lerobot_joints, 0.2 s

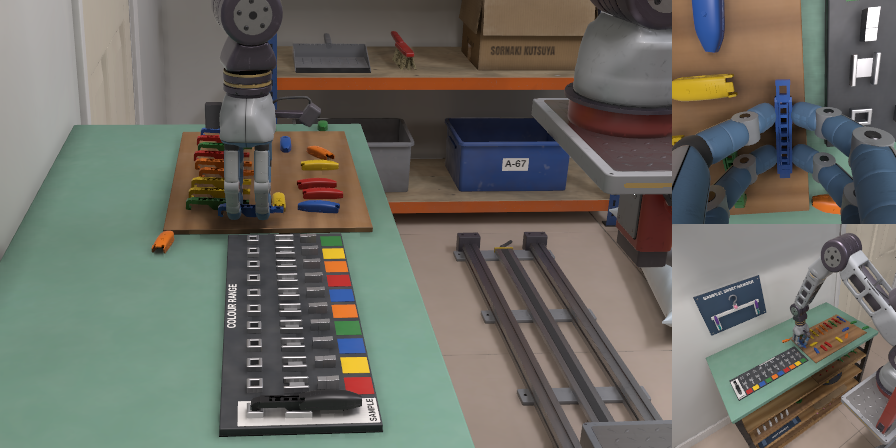R joints -11 43 108 0 29 -75, 798 104 34, 0 0 -100, 6 100 0, 9, tips 18 -13 147, 18 13 147, -18 13 147, -18 -13 147. Torso joints 434. Base. Camera 797 1325 511, -8 -92 -38, -100 8 2
{"j1.pos": -11.2, "j2.pos": 43.3, "j3.pos": 107.6, "j4.pos": -0.2, "j5.pos": 29.1, "j6.pos": -74.9, "grip.pos": 7, "thumb_x.pos": 18.4, "thumb_y.pos": -12.5, "thumb_z.pos": 146.7, "index_x.pos": 18.4, "index_y.pos": 12.8, "index_z.pos": 147.2, "middle_x.pos": -18.4, "middle_y.pos": 12.5, "middle_z.pos": 147.3, "ring_x.pos": -18.4, "ring_y.pos": -12.6, "ring_z.pos": 147.2, "t1.pos": 433.6, "forward.pos": 0.0, "left.pos": 0.0, "turn_left.pos": 0.0}

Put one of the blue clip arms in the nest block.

{"j1.pos": -13.2, "j2.pos": 41.0, "j3.pos": 107.3, "j4.pos": -0.2, "j5.pos": 31.8, "j6.pos": -73.5, "grip.pos": 0, "thumb_x.pos": 18.4, "thumb_y.pos": -4.5, "thumb_z.pos": 142.7, "index_x.pos": 18.4, "index_y.pos": -1.2, "index_z.pos": 140.2, "middle_x.pos": -18.4, "middle_y.pos": -1.5, "middle_z.pos": 140.3, "ring_x.pos": -18.4, "ring_y.pos": 1.4, "ring_z.pos": 140.2, "t1.pos": 433.6, "forward.pos": 0.0, "left.pos": -0.2, "turn_left.pos": 0.0}
